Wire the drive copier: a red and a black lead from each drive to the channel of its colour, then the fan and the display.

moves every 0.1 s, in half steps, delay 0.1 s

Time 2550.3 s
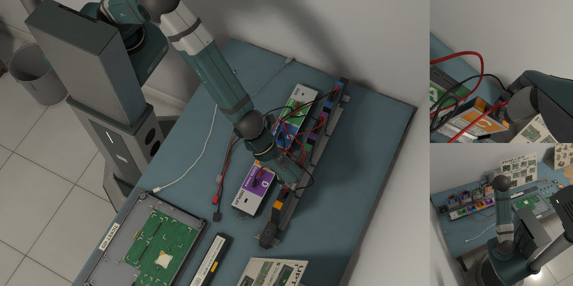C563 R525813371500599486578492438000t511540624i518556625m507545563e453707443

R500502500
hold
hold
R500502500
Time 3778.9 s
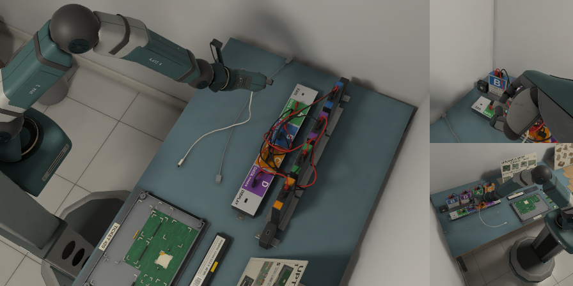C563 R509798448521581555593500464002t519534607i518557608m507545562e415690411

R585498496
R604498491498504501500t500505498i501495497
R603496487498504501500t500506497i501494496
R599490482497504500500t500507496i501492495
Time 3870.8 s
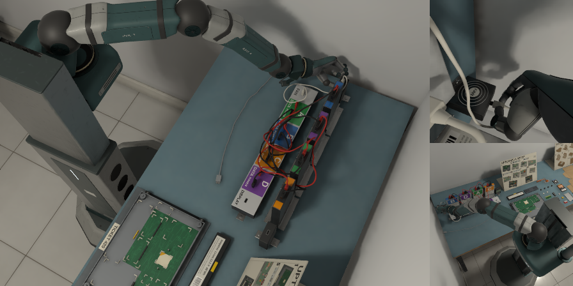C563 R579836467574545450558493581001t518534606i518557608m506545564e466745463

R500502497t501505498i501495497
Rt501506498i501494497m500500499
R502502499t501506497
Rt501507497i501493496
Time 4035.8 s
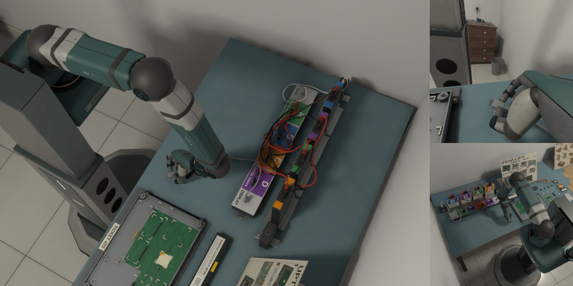C563 R441850399455585472459509591004t518533606i518560608m506545562e448723405

R521476524470516489500
R521476524471516485500
R523476525472516482500
R525476526473516481500
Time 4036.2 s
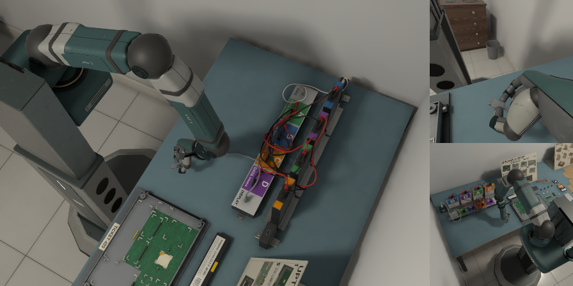C563 R446844404459581458472533590004t518533606i518560608m506545562e448712413

R523476528475516479500
R523478528478518477500
R525482526481518477500
R525486526482518476500
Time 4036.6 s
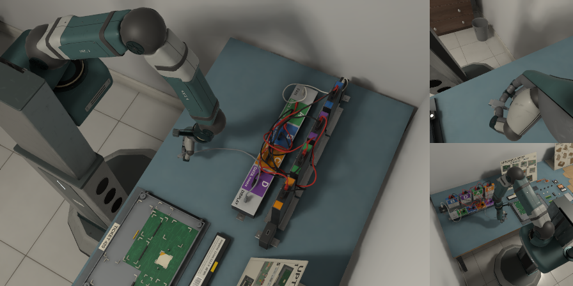C563 R452840410466579449490551585004t518533606i518560608m506545562e446702422

R526488528484518474500
R526490528485520473500
R525492526487520472500
R526494528490518469500
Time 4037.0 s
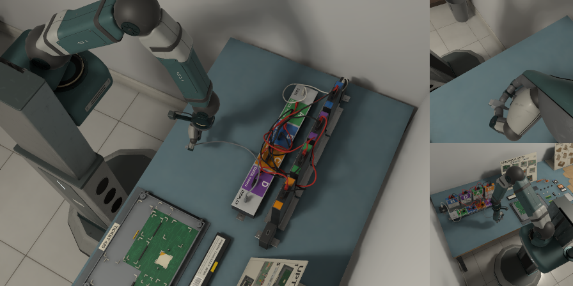C563 R458838416474579444514560579004t518533606i518560608m506545562e443696428

R527496529493516470500
R528496534494516468500
R527498532497514469500
R517498520499508480500
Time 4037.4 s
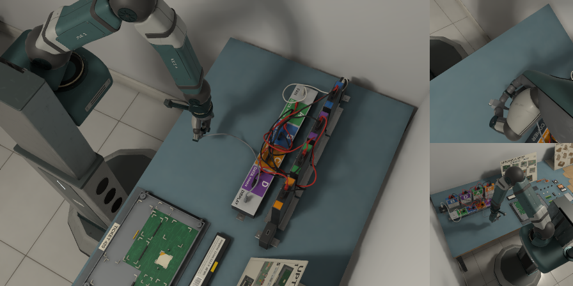C563 R465837423486581443536558573004t518533606i518560608m506545562e442692434

R505500509
hold
hold
R500484500
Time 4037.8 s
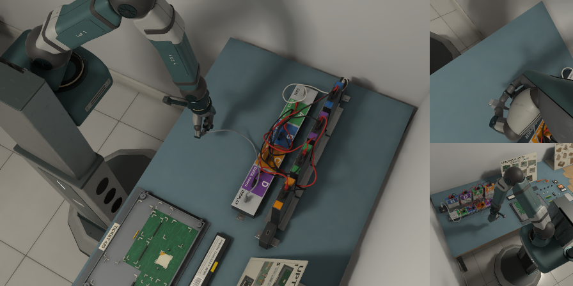C563 R465837424488581443539557573004t518533606i518560608m506545562e442692435

R501468502500502497500
R508464509500512494500
R514468517504522492500
R521478522505530490500
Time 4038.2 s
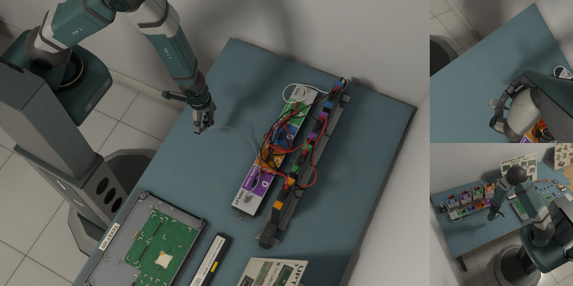C563 R467830426486582445547555570004t518533606i518560608m506545562e437687436

R522486523507534486500
R522492523507534486500
R523494525508532485500
R523494528510532487500
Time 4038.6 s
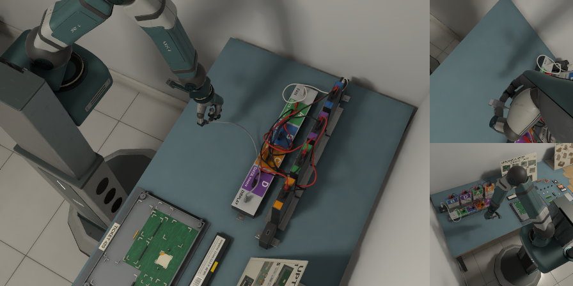C563 R472828431482587453568546558004t518533606i518560608m506545562e436685439

R523492528510532487500
R525492529512532487500
R523492530512532487500
R523492530512530487500
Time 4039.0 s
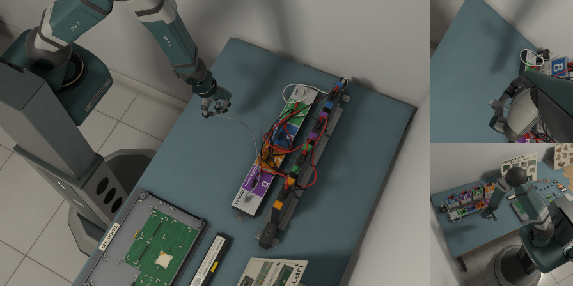C563 R477827437480592465584534543004t518533606i518560608m506545562e436685441

R525490529514530486500
R523490530515530487500
R523490530515530487500
R523488530518530487500
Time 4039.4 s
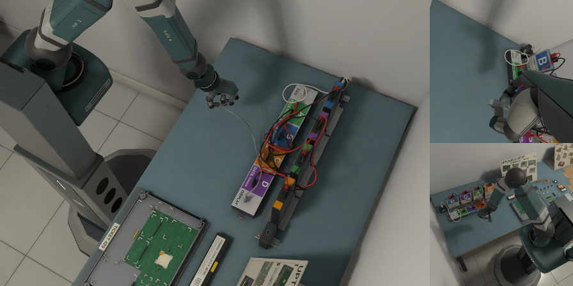C563 R482825444483597480594522526004t518533606i518560608m506545562e435684444

R524486532518530487500
R524486532518528487500
R524486532519528489500
R523484530521528488500
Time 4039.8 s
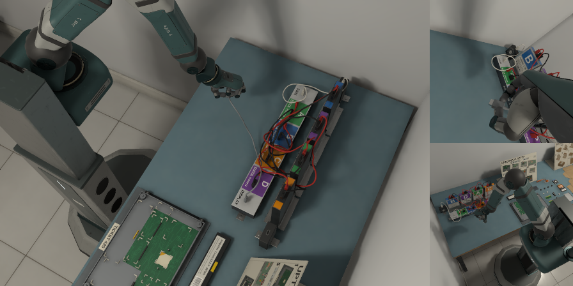C563 R487822451489599497599511507004t518533606i518560608m506545562e435684446

R521482532521526488500i501494497
R521482532522526489500
R521480532524526488500
R523480530524526488500
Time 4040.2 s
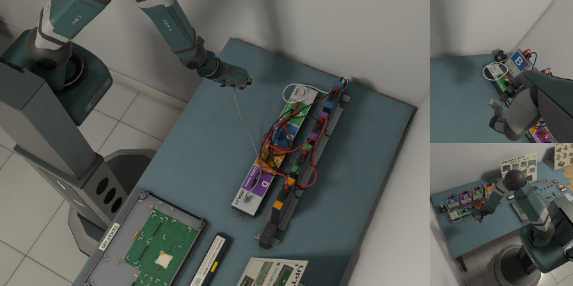C563 R493818458499599514599503488004t518533606i518560608m506545562e434683448

R521480532525524489500
R521478532526524491500
R520478530526524491500
R519478529526522491500
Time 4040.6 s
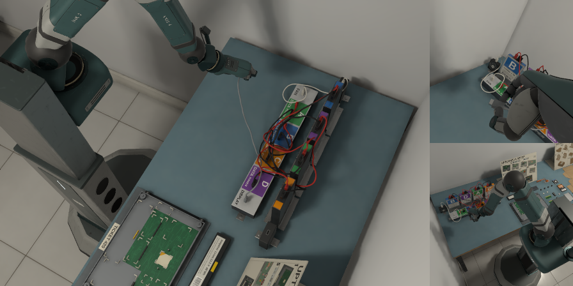C563 R498813465510594531596500470004t518533606i518560608m506545562e433682451

R518478527525520492500
R511486519516512494500
R504494507
hold
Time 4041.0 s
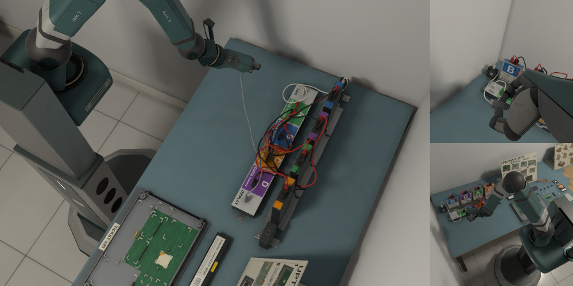C563 R500810470517590541592500461004t518533606i518560608m506545562e433682452

hold
B499500500
B493500501
B480500503
B466500506
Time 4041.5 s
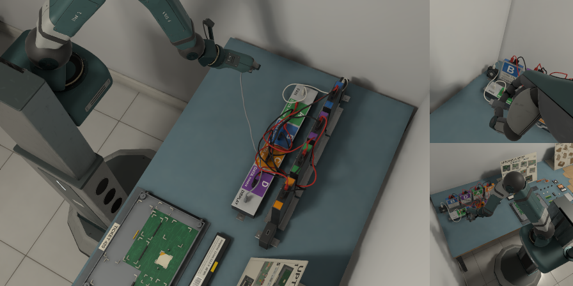C563 R500810469517590541592500462004t518533606i518560608m506545562e431682449

B454500508
B445499510
B439499511
B437499510
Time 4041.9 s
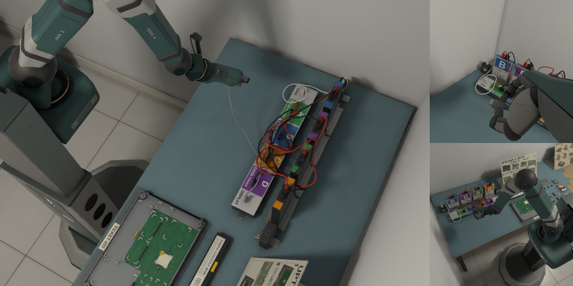C563 R488810454516590541593500464004t518533606i518560608m506545562e419682432

B440500508
B446500508
B455500508
B466500507
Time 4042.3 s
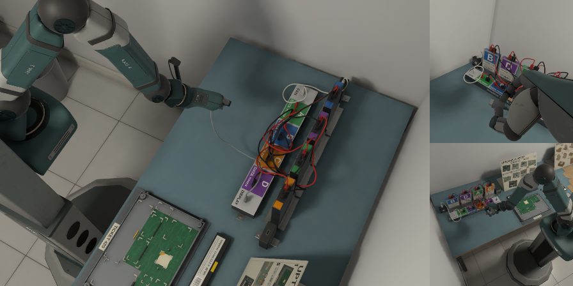C563 R475810435515589542594500466004t518533606i518560608m506545562e407682413

B480500503
hold
hold
hold
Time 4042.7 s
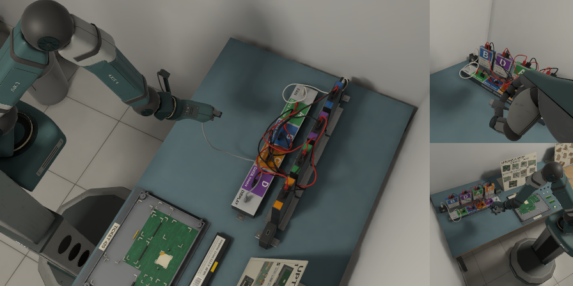C563 R471810430515589542594500467004t518533606i518560608m506545562e405682408

hold
hold
hold
hold
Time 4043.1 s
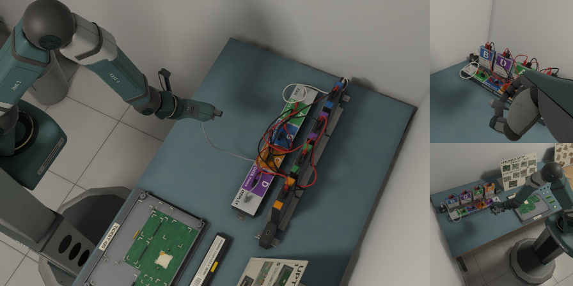C563 R471810430515590542594500467004t518533606i518560608m506545562e405682408

R539494516500498500500
R577486530
R592482539500496500500
R591476542500496500500i502493496
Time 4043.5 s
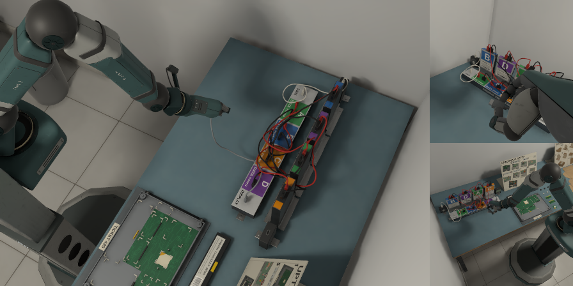C563 R482808434514590542595500468004t518533606i518560608m506545562e407685410

R587470543500496500500t500506497i502492495
R586466541500496500500t500507497i502491495
R584462542500496500500t500508496i501490494
R577462543t500509496i501489494
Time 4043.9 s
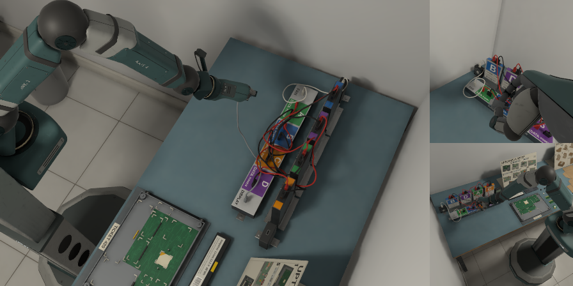C563 R501802443512590542596500471004t518533606i519560608m506545562e411689413

R546474528502498499500t500508496i501490494
Rt500509496i502489494
Rt500508496i502490494
Rt500505498i502493496
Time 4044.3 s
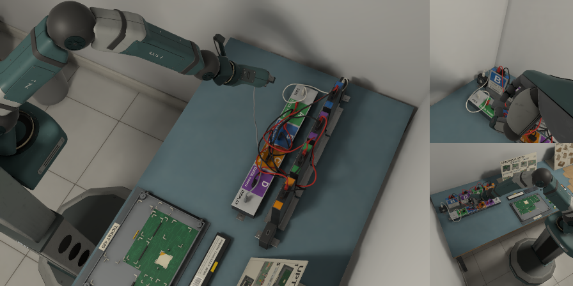C563 R509798448512590543596500473004t518533606i518560608m506545562e412691414

R507500500t500503499i501494497
R540498497500502500500
R577494493500504500500
R596494488502506499500t500504498
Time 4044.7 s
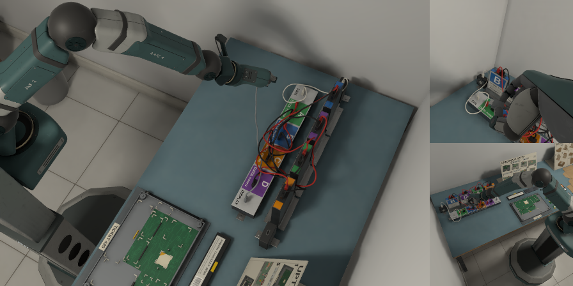C563 R514797448512590543596500472004t518532607i518559608m506545562e416695414

R598492484502506499500t500505497i501494496
R594488479502506499500t500506497i502493496
R594488475502508499500t500507496i502491495
R593490468500508497500t500508496i502490495
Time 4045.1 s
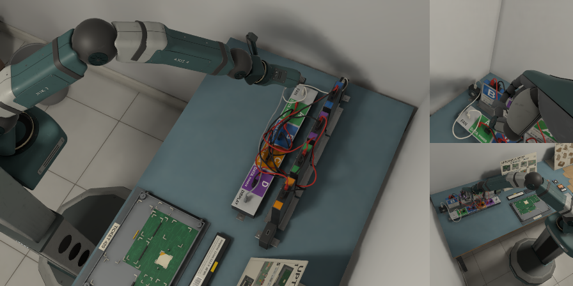C563 R535795445514589543594501467004t518533606i519559608m506545562e424710413

R590496463500508497500t500510495i501489494
R579516459500508497500
R564540462502508499500
R541562472
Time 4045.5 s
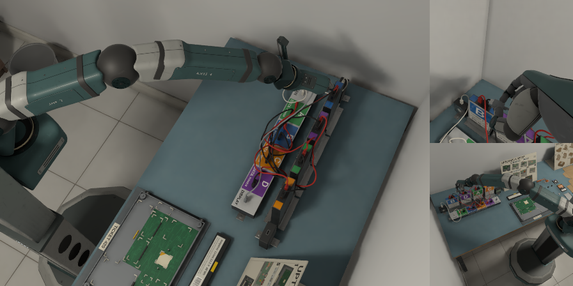C563 R553797437517589542592500462004t518533606i518559608m506545562e432734410

R518576484500502497500
R504570492t500508496i502490495
R498558494500502497500t500505498i501494497
R498546494t500504498i501495497
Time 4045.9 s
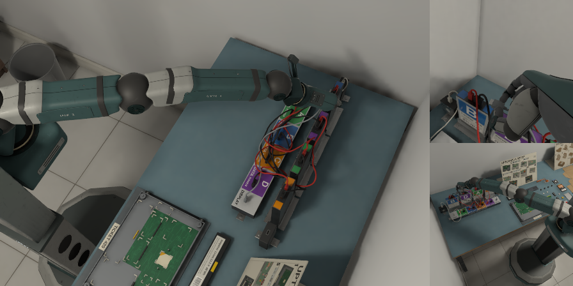C563 R556812434518589542592500460004t518533606i518559608m506545562e432752409

R496536495
R499520498
hold
hold
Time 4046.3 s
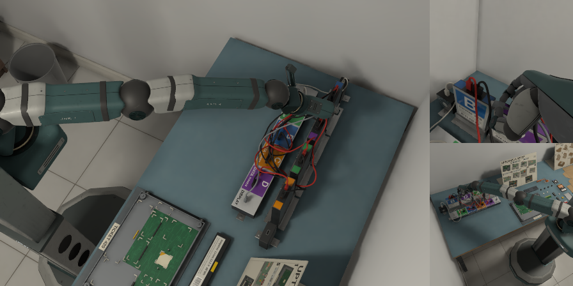C563 R556818433519589542592500460004t518533606i518560608m506545562e432757408

R500498500
hold
hold
hold
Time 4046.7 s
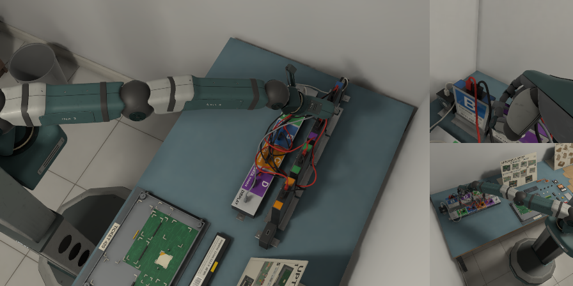C563 R556818433519589542592500460004t518533606i518560608m506545562e432756408

R507508502508508497500t500503498
R511514504517514492500t500501499i501496498m500500501e494544499
R512516503518516491500i501497498m500500502e496526501
R512514503518514491500i501497499m500500503e497500500
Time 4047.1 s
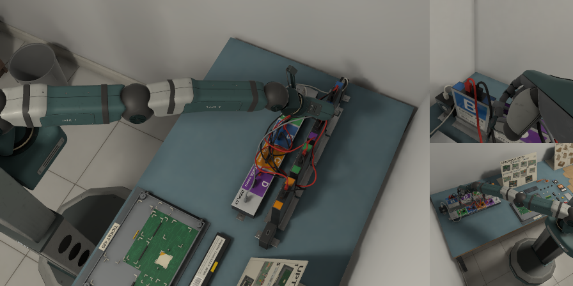C563 R557819434525585547589500454004t518533606i518560608m506545563e431761408

R506508501511508494500i500497499m500499503e503492500
R500504500m500499503
R497502500498500501500
R497506500
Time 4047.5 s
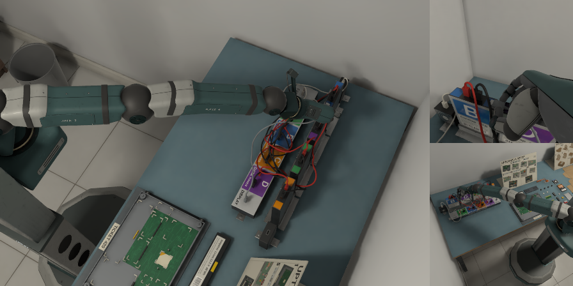C563 R559821434530581551586500449004t518533606i518560608m506544567e432759408

R497508500m500500501
R499510498m500500501
R499508498
R497510500m500500501
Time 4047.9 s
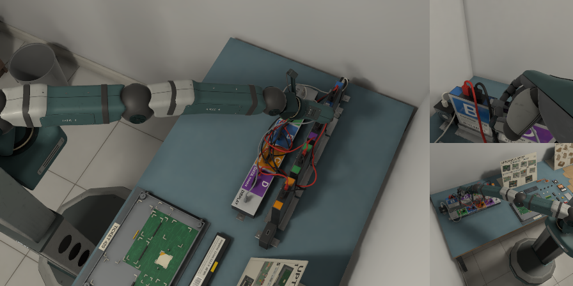C563 R558821434530581551586500450004t519533606i518560608m506544568e431760408

Rm500500501
R497510500
Rm500500501
Rm500500501
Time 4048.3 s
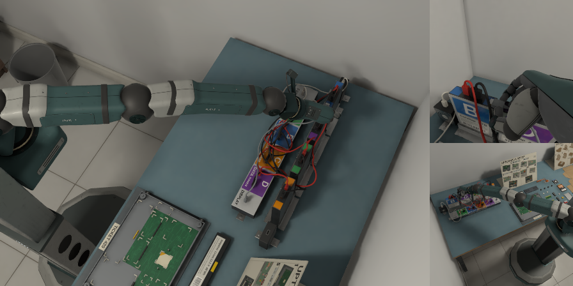C563 R558821434530581551586500450003t519533606i518560608m506543569e432759408

hold
Rm500500501
Rt499502499
R499508498t499504498i501494498
R499506498t500507497i502491496m500501498
R499504498t500508497m500500497
hold
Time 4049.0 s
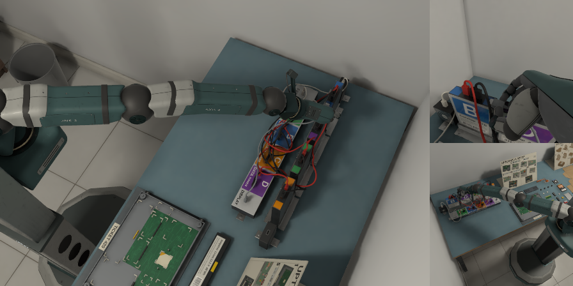C563 R558821434529581550586500450003t519533606i519559608m506544568e431759408

R500502500m500500497
Rm500500497
hold
Rt500509496i501491495m500501498
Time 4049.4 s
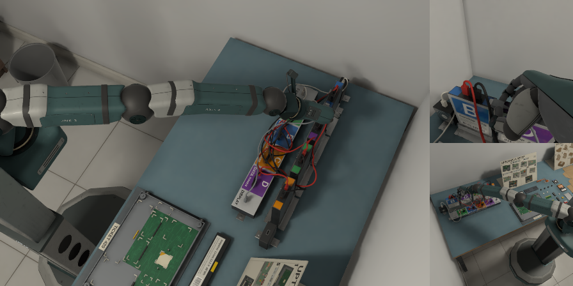C563 R558821434529581551586500449003t519533606i519559608m506544565e431759408

R498500501
R501484502
R500464503
R498438507500498500500t499506498i501493497m500500499
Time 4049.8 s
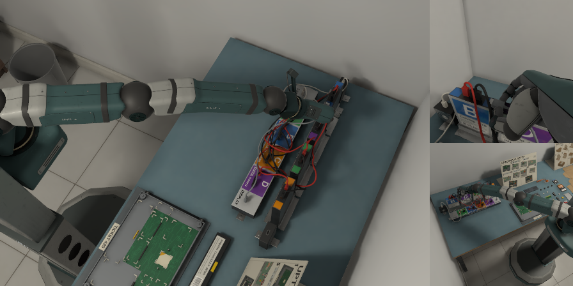C563 R558818434529581551586500449004t519533606i518559608m506545563e432753408

R489424516t500504498i501495498
R470426533501496502500
R446438551504496502500t500504498
R423456557504494502500m500500501
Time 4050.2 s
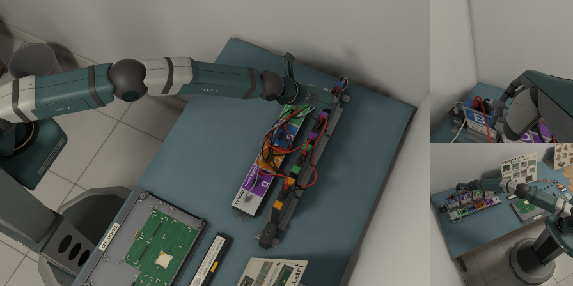C563 R552803441528580552587501451004t518533606i518559608m506545563e431728411

R409472555504494502500t500505498i501494497
R401482551501492502500t500506497i501493496
R399486545497488502500t500507497i501492496
R406490541490482500500t500508496i501491495m500500499
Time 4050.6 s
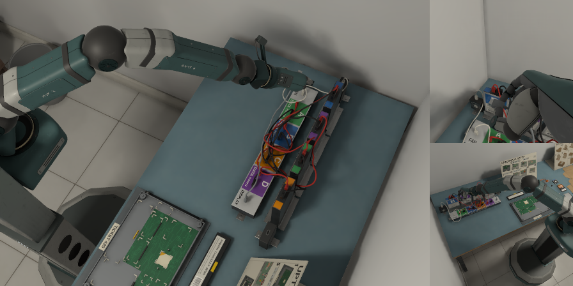C563 R532798451525580555590502457004t518533606i518559608m506545564e422706415

R418494537482476496500i502490495
R443500530476472495500t501509496
R468502524475472494500
R483504520474472492500t501507497i502492496
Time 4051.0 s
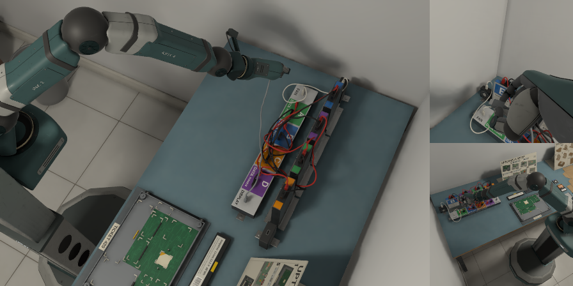C563 R519797456519587546596492475004t518533606i518559608m506545563e417698417

R490504517474472492500t500505498i501494497
R491502514474474492500t500504498i501495497
R492502513474474492500
R492502513474474489500m500500501
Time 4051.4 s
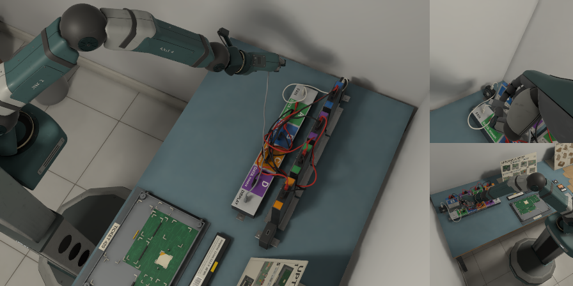C563 R517798459517593532599483497004t518533606i518559608m506545563e416698419

R492502513474472489500
R493500510474474489500
R493500510474474489500
R493500510474474489500
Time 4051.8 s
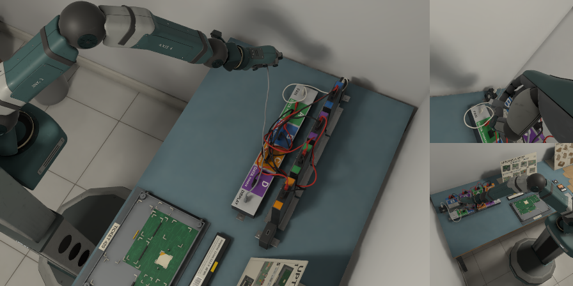C563 R516798460520596517595477520004t518533606i519559608m506545563e415698420

R494500512473474490500
R496500511473474490500
R494500509474474489500
R496500508474476489500
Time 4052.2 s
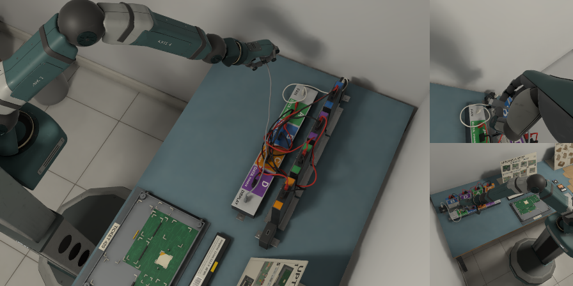C563 R515798462526597502587476542004t518533606i519559608m506545563e415697422

R496498508474476489500
R497498510474474489500
R496498511474474489500
R497498510474474489500
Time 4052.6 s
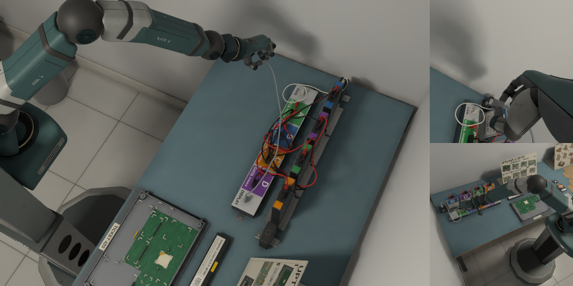C563 R515798463535593489576479562004t518533606i519559608m506545563e414697423

R497496510474476489500
R497496510476476488500
R499496508475474486500
R499496508473474488500
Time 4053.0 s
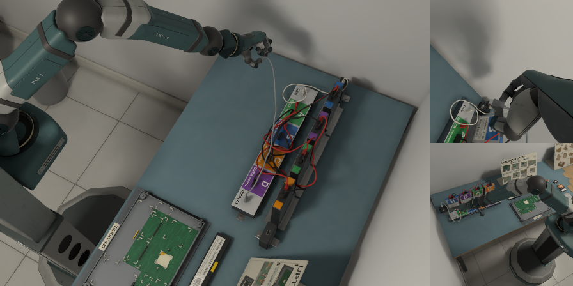C563 R515797465546586480561486578004t518533606i519559608m506545563e413697424

R498494511473476488500
R498494511475476486500
R500494510475476486500
R500494510473476488500
